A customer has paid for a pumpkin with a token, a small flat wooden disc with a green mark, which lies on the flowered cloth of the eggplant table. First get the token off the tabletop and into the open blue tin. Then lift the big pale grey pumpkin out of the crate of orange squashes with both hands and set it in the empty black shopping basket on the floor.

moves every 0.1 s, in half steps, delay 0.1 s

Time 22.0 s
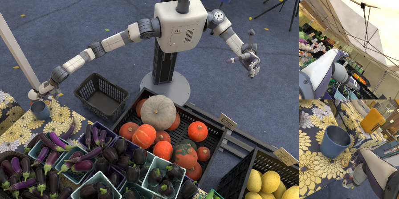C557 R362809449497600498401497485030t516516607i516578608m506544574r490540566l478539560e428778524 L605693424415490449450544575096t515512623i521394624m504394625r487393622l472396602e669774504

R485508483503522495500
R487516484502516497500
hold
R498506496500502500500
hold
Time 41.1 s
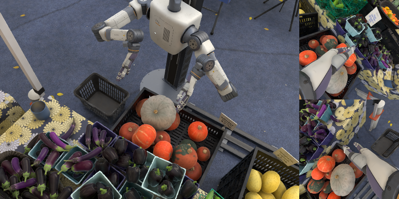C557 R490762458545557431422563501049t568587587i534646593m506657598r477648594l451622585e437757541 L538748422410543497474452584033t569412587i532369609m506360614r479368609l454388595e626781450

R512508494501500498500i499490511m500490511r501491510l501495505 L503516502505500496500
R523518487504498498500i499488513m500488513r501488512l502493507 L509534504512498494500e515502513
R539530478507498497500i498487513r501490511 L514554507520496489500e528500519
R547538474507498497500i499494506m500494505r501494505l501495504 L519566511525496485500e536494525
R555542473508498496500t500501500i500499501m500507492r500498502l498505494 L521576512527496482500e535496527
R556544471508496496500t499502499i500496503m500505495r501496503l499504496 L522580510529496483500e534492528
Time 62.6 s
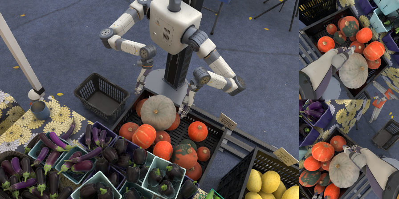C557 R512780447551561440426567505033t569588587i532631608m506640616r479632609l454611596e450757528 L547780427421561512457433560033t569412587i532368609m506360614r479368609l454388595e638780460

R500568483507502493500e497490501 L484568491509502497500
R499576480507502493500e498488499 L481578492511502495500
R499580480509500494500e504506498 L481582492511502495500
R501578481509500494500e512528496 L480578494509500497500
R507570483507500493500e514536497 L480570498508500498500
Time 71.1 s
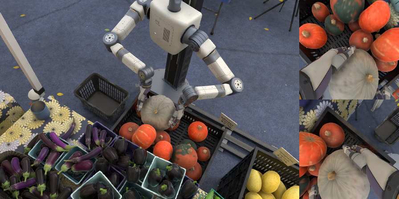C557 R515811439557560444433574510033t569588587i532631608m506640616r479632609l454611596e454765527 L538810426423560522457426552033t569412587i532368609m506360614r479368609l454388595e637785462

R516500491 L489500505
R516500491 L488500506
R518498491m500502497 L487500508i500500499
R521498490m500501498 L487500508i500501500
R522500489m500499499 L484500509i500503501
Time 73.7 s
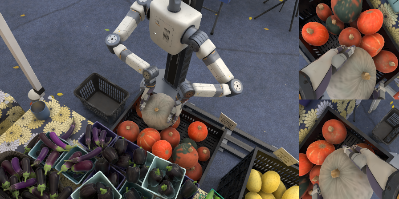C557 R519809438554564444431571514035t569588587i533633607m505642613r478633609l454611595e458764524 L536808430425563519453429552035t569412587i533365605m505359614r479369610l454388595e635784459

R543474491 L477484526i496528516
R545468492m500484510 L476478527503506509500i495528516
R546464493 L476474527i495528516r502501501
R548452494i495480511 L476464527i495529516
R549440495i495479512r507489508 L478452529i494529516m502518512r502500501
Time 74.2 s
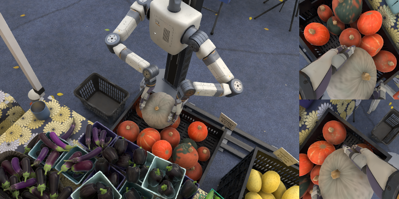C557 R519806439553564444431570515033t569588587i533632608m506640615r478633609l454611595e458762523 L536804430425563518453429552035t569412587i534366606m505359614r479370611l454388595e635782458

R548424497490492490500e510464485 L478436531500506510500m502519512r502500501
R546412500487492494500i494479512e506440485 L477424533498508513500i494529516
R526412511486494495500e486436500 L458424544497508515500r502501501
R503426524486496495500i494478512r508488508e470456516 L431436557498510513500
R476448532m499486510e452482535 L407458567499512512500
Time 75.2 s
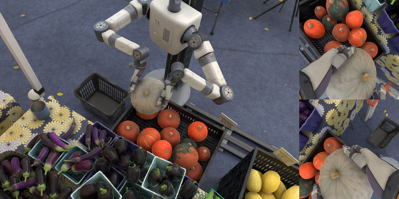C557 R500786454549562439429569513034t569588587i532632608m505640615r479633609l454611595e439751537 L517786444424562517457431558034t569412587i533367606m505360615r479367610l454388595e612779441

R441494544491498492500i494477513r507487509e453514575 L374502584
R442494542e454506580 L376502582502514511500m503516510r502501500
R444496542492496494500 L378502581
R447498539492496494500 L380502580504514512500
R453496533491496492500i495477513m502488508 L390502575
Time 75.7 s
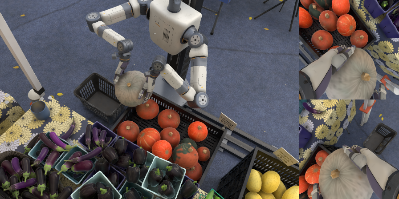C557 R474789470546562436429568515033t569588587i532632608m505640615r479632609l454611595e423753565 L490788459424562519460431560033t569412587i533367606m505361615r480369609l454388595e574789440

R465494527491496492500 L401502570505512511500m504515510r501500500e409508527
R479494517i495476513 L415498563503512509500m504514510
R492494509492494494500m502488508 L431496554r501500501
R508492498r506487509 L447496546r501500501
R522488489 Li494529516r501500501
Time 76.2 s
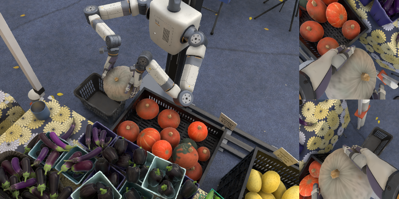C557 R458791479544561435429569517033t569588587i532632608m505640615r480632609l454611595e420755580 L474790468424562521462431562034t569412587i533367606m505359614r479368609l454388595e559790444

R534486482
Ri494475513m502489508
Rr505487509 Lr501501501
Rm503489508
Ri494475513
Rm503489507r505488509 Lm504517511 B500500499
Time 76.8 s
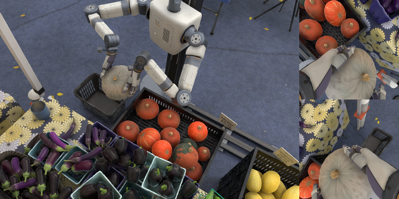C557 R457791480544561434429569517033t569588587i532631608m505640615r480632609l454611595e420755580 L473790468424562521462431562034t569412587i532367606m505359614r479367609l454388595e559790444

B500500496
Ri494475514 B500500493
Lr501502502 B500500491
Lm505516510 B500500489
Rr505486510 Lm505515510r500502502 B500500486
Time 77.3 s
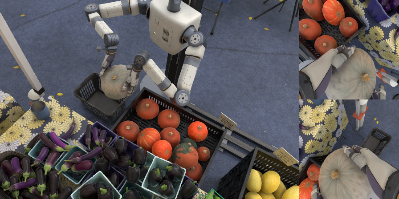C557 R455791482542561433430569519033t569588587i532632608m505639615r480634609l454611595e420755584 L470790470425562523463431563033t569412587i533367607m505360615r479367609l454388595e556790444

Rm503491506r504485510 L477490530r500503502 B500500484
B500500483
Li493529516 B500501483
B500501483
Rr504486509 B500500483
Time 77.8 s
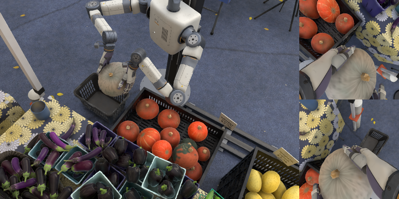C557 R451791488538562431431569523033t569588587i532632608m505639615r479632609l454611595e422755592 L465790475426562528467431565034t569412587i532367607m506360614r479368609l454388595e549790444

Ri495474513m503492506 Lm504515510 B500500483
Lr501503501 B500500484
Rm504492506 B500500486
B500500488
Rm504491506 Lr500501501 B500500490
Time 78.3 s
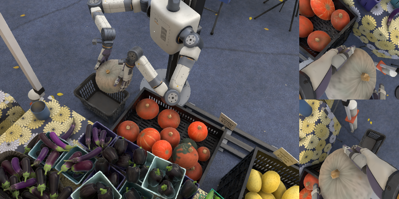C557 R447791494534562429432569527034t569588587i532632608m505641615r479632610l454611595e423755599 L460790480428562531471431567034t569412587i532367606m506360614r479370610l454388595e542790445

Lr500500501 B500500493
Rr504487509 B500500496
Rm504492505 Li494530516
Rr504488509 Lr501501501 B500500498
Lm504514510 B500500496
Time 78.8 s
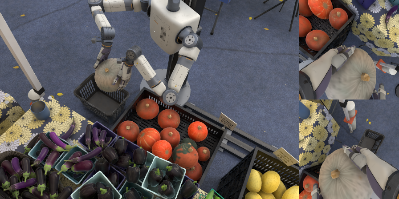C557 R446791495533562429433569528033t569588587i532632608m506640615r479633609l454611595e424755601 L459790482428562533472431567034t569412587i533367607m506360614r479368609l454388595e540790445

Ri495473514m504493505 B500500492
Rr504485510 B500500490
Li493530516 B500500488
Lm504516511 B500500486
Lm504517511r500501501 B500500484
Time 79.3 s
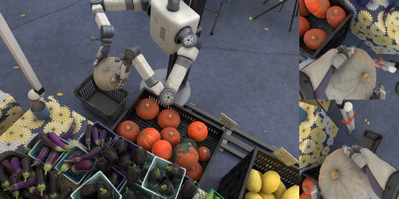C557 R443791499531562427434569530033t569588587i532632608m506640615r479632609l454611595e425755605 L456790485429562535474431568035t569412587i533367607m506358613r479368609l454388595e536790446

B500500483
Rr504486510 B500500482
Ri494472514m504493505 B500501482
Li493531516 B500501483
B499500484
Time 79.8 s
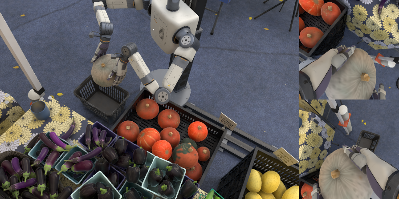C557 R440791506526562426436569534033t569588587i532632608m506640614r479633609l454611595e428755613 L451790492432562539478432570034t569412587i532367607m506360615r479367609l454388595e529790447

Rm504493505r503484510 Lr501502502 B499500485
Ri495472515 B500500486
Rm504494505 B500500488
B500500491
Lm504514510 B500500494
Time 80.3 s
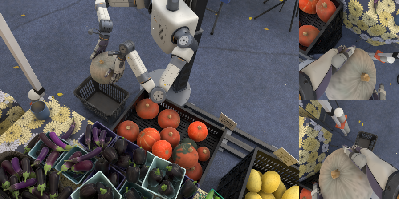C557 R437791512523562425437569537034t569588587i532632608m506641614r479632609l454611595e431755619 L449790496434562542481432570033t569412587i532367607m506360615r479367609l454388595e524790448

Ri495471514r504486510
Rm503492506 B500500498
B500500497
Lr501503502 B500500495
Rm503492505 B500500492
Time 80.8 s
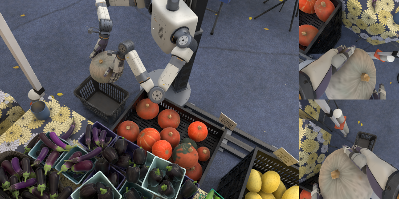C557 R436791513522562424438569538033t569588587i532631608m506641615r479632609l454611595e432755621 L448790498434562543482432571034t569412587i532367607m506358614r479367609l454388595e522790449

B500500489
Lm505517511 B500500487
B500500486
Rm503494504 B500500484
B500500483
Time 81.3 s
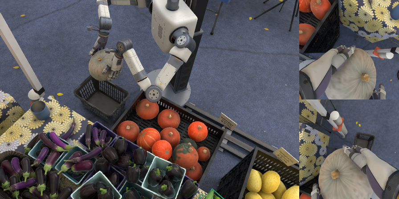C557 R434791519518562423440569541033t569588587i532631608m506639615r479632609l454611595e434755627 L445790503436562546486432572033t569412587i532367607m506360615r479368610l454388595e517790451

Lm504515510 B500500482
Rm502495504 B500501482
Lr501501501 B500501483
B500500484
B500499486
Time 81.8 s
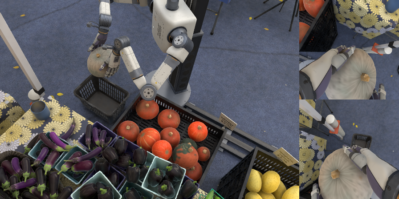C557 R432791526514562423442569544033t569588587i532631608m506640615r478632609l454611595e438755632 L441790509439562550490432572033t569412587i532367607m506360615r479368609l454388595e511790452

Ri496472514r505485510 B500500487
Rm502495504 Lm504515510 B500500489
B500500492
Rr505485509 B500500495
Rm502494504 Lm504514509
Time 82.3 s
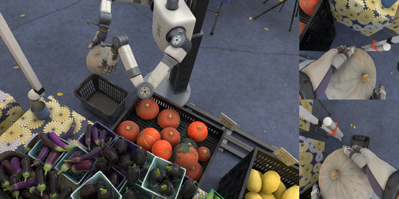C557 R430791531511562422444569547034t569588587i532631608m506641614r479632610l454611595e441755638 L439790514441562552493432573033t569412587i532367607m506360615r479368609l454388595e506790455

Rr505486509 Li494530516
B500500499
Rr505487509
hold
Lm504513509
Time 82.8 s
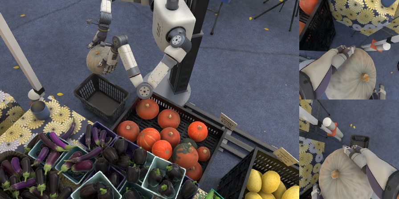C557 R430791531510562422444569547033t569588587i532631608m506640614r479632609l454611595e441755638 L439790514441562552493432573033t569412587i533367607m506360615r479367609l454388595e506790455

Rm501495504
Li493530516r501502502
Lm504513509
Lr501503502
Rm501494504
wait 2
R516490470 L484496537
R507494476 L474500541
R496500481 L468506543
R491504484491490496500 L462508544508508506500
R482510488r506487510 L455514547509506504500
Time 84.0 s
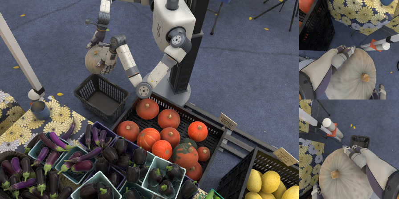C557 R426793533511561422444569546033t569588587i532632608m506640614r479632609l454611595e442756640 L435793516441561553493431572033t569412587i532367607m506360615r479368610l454388595e504790457

R471518492491490496500i497471515 L447520553m504513509
R460528499491488496500 L435532559509506504500i494530516
R452538503m501496503 L424540564509506504500
R446546504493488495500i496472514 L421550569508504503500m504512509
R446554504 L421556569508504503500i493530515r501501501
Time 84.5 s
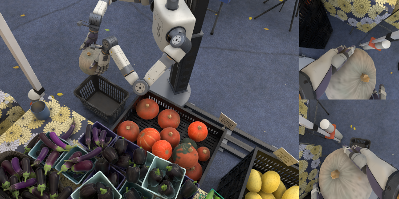C557 R411804541515562423445570545032t569588587i532631609m506639615r479632610l454611595e445760645 L420804523441562552490430571033t569412587i533368608m506360615r479369610l454388595e499793466

R449562504493488495500m500497502r505486509 L424564572508504503500e470508562
R454566503 L430566571509504504500r501500500e472508561
R463572501493490495500i496472513m500498502 L438570569511502502500m504512508e476510563
R471576497493490495500r505488507 L445576569511502502500r500499500e479512566
R480582494495488494500i496473513 L452580566508502503500i493527514m504511507r500499499e485514565
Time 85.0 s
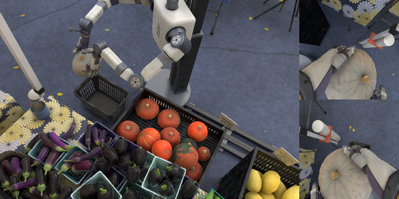C557 R396823549519562424445571544033t569588587i532631609m506639615r479630611l454611595e446766645 L406823531441562552486429569032t569412587i532370609m506361616r480369610l454388595e495795476

R487584491495488494500r504489507 L460582565508502503500e489514565
R498588489r504490507 L470584562508502503500m504510506r500500499e493514563
R506590487493490495500m500498502 L480586561511502502500m504509505e497516561
R517592482495490494500r504490507 L488588560m504508505e494510551
R524594480495490494500m500497502 L495588560509504504500i493527513m504507504e486496541
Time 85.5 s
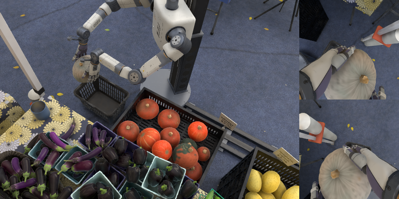C557 R390851556524563426446572544034t569588587i532631608m506641614r479631610l454611595e448778639 L400852538441563551481428567031t569412587i532369609m506363616r479368609l454388595e494800490

R531594476495490494500r505490507 L503588556508502503500m504506504e482486534
R541594472495488494500r505490506 L509584554511502502500i494527514m504506504e481486535
R548594470 L514584551511502502500m504505504r500500501e488496543
R553594469495490494500m500497502 L516580550511504502500e500508553
R557588464495490494500 L521576551509504501500e509518562
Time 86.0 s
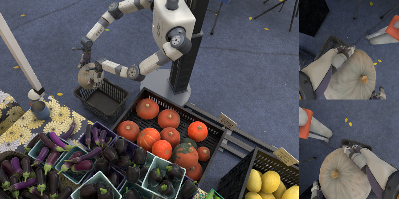C557 R394875559528563428446573543034t569588587i532632607m506641614r479631610l454611595e451787633 L404876542441563550477428565032t569412587i531369608m506361615r479367608l454388595e493799494

R558582462495490494500i497471515r504491506 L522570549i495527514m504506505e512520564
R557570459495492494500 L520558548509504504500r500502502e511516561
R556558458495492494500 L516546547r500502502e508508559
R549540456m500495503 L512530547508504506500r500503502
R545528456 L504516547m503508506
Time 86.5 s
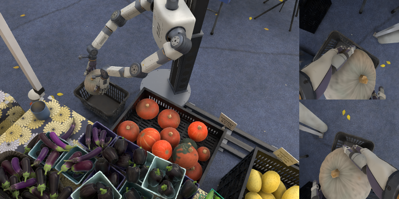C557 R403897560530564430447573543035t569588587i532633607m506642613r479632609l454611595e457798623 L413898543442564550474427564033t569412587i531369608m506358614r479366609l454388595e497805507

R535510456 L495498545
R528498456r504490507 L488484545508506506500r500503502
Rm500495504 Li496527514m503508506
hold
Rr504490508
R523490455m500494505 L484476545m502508506
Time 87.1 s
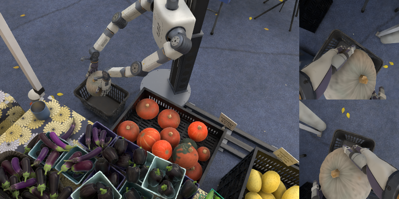C557 R405899560530564430447572544035t569588587i532633607m506641613r479633609l454611595e459800622 L415901543442565550474428564033t569412587i532369608m506359614r479368609l454388595e498805509

R523496455e500510483 L484482545e494500520
R523506455e499518484 L483492546m502509506e494510520
R523516455492494494500e500530486 L483502546e492520519
R523524455e502540487 L481510545e493528517
R523530455m500493505r504488508e503548485 L481516545m502507505e492534519
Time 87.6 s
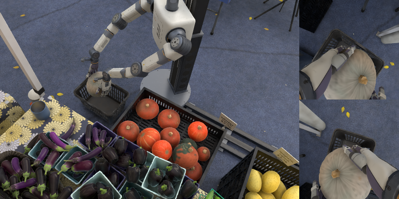C557 R405903560531565430447573544035t569588587i532633607m506641614r479633609l454611595e458805621 L415905543442565550474428564032t569412587i532369608m506361615r479368609l454388595e498810509

R523538455e504552481 L483524546e493536527
R502498501500500500500e499504509 L502498501500500500500l500501500e502510487
Re499480502 Lm502506505e501482496
L497468505i497524512m501504503r501502502
R511496484i500494502m500503498r502494504 L496490519i499514506m499496497
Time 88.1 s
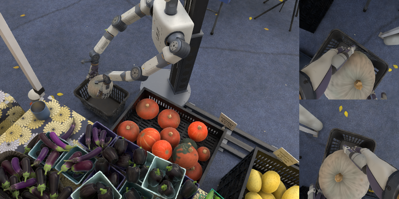C557 R404907562529566431447571546022t569588587i530614618m506635618r481629612l454611595e458807623 L415910541442566548472429565024t569412587i530379615m508366619r478368610l454388594e498813507

R499504502i502519491m500505496r498507495 Li502487494m498494495r501499500
Ri503524488m500505496r497510493 Li503480490m498494496r500498498
Ri502521489r497508494 Li503479489
Rr498504497 Li502488492
Ri500504497
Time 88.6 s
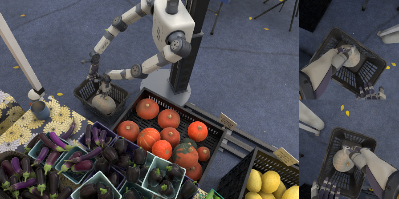C557 R405906560531565430447573544032t569588587i532629610m506640614r480631610l454611595e458807621 L415908543442565550474428564031t569412587i531372611m506360615r479368610l454389595e497812509

Li501498498
hold
hold
hold
hold
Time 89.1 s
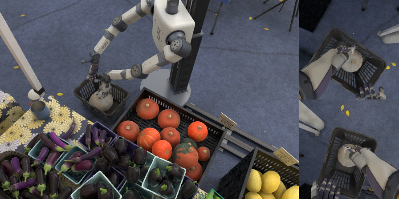C557 R405906560531565430447573544033t569588587i532631608m506640614r479632609l454611595e458807621 L415908543442565550474428564033t569412587i532369608m506360615r479368609l454389595e497812509

hold
hold
hold
R486504510503498502500 L504500501
R469508520506496502500 L509498501501500498500
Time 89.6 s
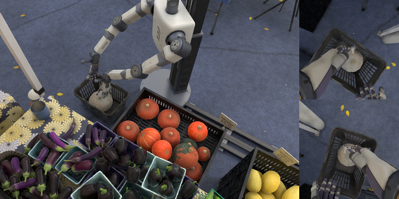C557 R404907561531565431447572544033t569588587i532631608m506640614r479632609l454611595e458807620 L415908543442565549474428564033t569412587i532369608m506360615r479368609l454389595e498812509

R462510523508496503500 L512498501502498497500
R468508519506498502500 L509498501502498497500
R481506514504498501500 L506500502
hold
hold
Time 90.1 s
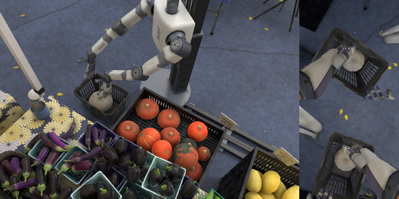C557 R398909565532568434445570546033t569588587i532631608m506640614r479632609l454611595e458807609 L417908544443565550472427563033t569412587i532369608m506360615r479368609l454389595e499813506

hold
R500502500 L500502500
R500510500e500510500 L500510500e500510500
R498522499e499522502 L500520500e501522498
R500534500e499534504 L500534500e501536496
R498544499e500542493 L500544500e501542503
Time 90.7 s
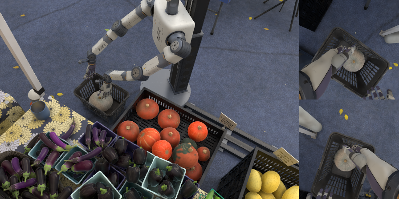C557 R398912565532569435445569546033t569588587i532631608m506640614r479632609l454611595e458811609 L417911544443565550472428563033t569412587i532369608m506360615r479368609l454389595e499817506

R500554500e505548472 L500554500e498544513
R498556499e507546454 L499554502e499544516
R500552500e504544462 L500552500e499544512
R498548499e502544480 L500548500e499544504
R499546502e499546502 L500546500e500546500
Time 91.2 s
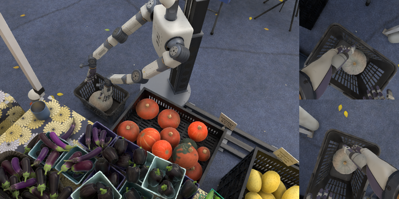C557 R398923565532568434445570546033t569588587i532631608m506640614r479632609l454611595e459820602 L417923544443565550472428563033t569412587i532369608m506360615r479368609l454389595e499826509

R499546502e499546504 L499544502e499546497
R500546500e501546503 L500546500e501546498
R498546499e501546496 L500546500e500546500
R500546500e502546501 L500546500e500546500
R500546500e500546500 L500546500e500546500
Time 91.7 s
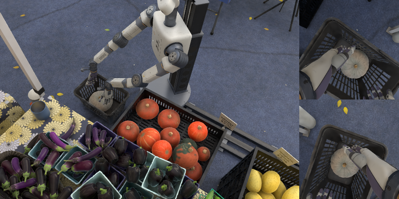C557 R398935565532569435445569546033t569588587i532631608m506640614r479632609l454611595e459832602 L417935543443565550472428563033t569412587i532369608m506360615r479368609l454389595e498838509

R500544500e500544507 L500542500e499544497
R500542500e498544513 L500542500e501546496
R499544502e499544509 L500542500e501544498
R500546500e501544491 L500546500e501544503
R499544497e500546500 L500546500e500544500
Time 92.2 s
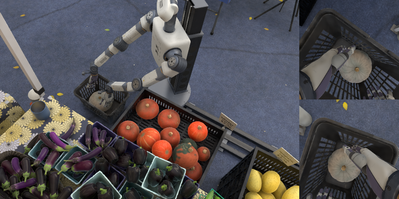C557 R398948566532569435445569546033t569588587i532631608m506640614r479632609l454611595e459846603 L417947544443565550472428563033t569412587i532369608m506360615r479368609l454389595e498852509

R498542499e498546513 L500544500e501546496
R499538502e496546538 L500536500e500548486
R500530500e495538543 L500528500e502542482
R502518501e497522529 L500516500e501526488
hold
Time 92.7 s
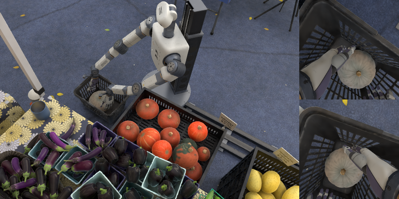C557 R398957565532569435445569546033t569588587i532631608m506640614r479632609l454611595e458855608 L417956544443565550472428563033t569412587i532369608m506360615r479368609l454389595e499861507

hold
R500500500
L500502500
hold
hold
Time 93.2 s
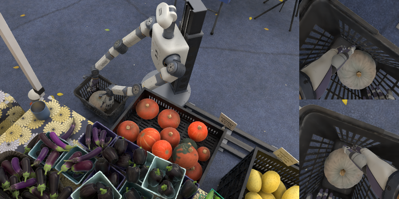C557 R398957565532569434445570546033t569588587i532631608m506640614r479632609l454611595e458856609 L417957544443565550472428563033t569412587i532369608m506360615r479368609l454389595e499862506

R500508500e501508503 L500508500e500508500
R500524500e501524503 L500524500e500524500
R500542500e502540497 L500542500e500540500
R500554500e503548478 L500554500e500546507
R500558500e506548456 L500558500e499546516
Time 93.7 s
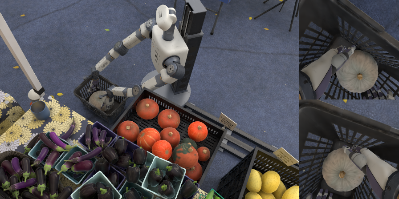C557 R398965565532568434445570546033t569588587i532631608m506640614r479632609l454611595e458862607 L417964544443565550472428563033t569412587i532369608m506360615r479368609l454389595e499869507

R499552502e504546469 L500552500e500544510
R500548500e503546485 L500548500e501546503
R499546502e501544496 L500544500e500544500
R501542498e496544524 L500540500e500546493
R498528499e492536550 L500526500e501542481
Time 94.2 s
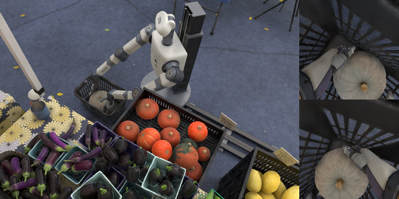C557 R398976565532569434445570546033t569588587i532631608m506640614r479632609l454611595e459872603 L417975544443565550472428563033t569412587i532369608m506360615r479368609l454389595e498878509

R499510502e494518540 Le501522484
hold
hold
hold
hold
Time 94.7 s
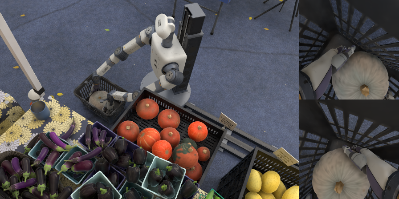C557 R398978565532569435445569546033t569588587i532631608m506640614r479632609l454611595e458876609 L417977544443565550472428563033t569412587i532369608m506360615r479368609l454389595e499883506

R505500496
R508500491498500499500
R515498486497500498500
R517498482497500498500
R520498482495498497500 L499500502
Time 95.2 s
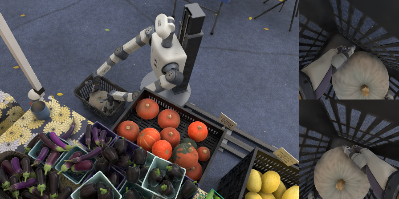C557 R400978564532568434445570545034t569588586i533633606m506640614r479632609l454611595e458876613 L417977544443565550472428563033t569412587i532369608m506360615r479368609l454389595e499883506

R524498475 L497500505502500501500
R528498470495498497500i499496504 L494498508
R530498467495498494500i499495505 L493498510503502502500
R531498466493498493500t499498502i499493506m500498502 L491496513503502502500
R527496468493498495500i498492507m500498503l500499501 L491496513503500502500
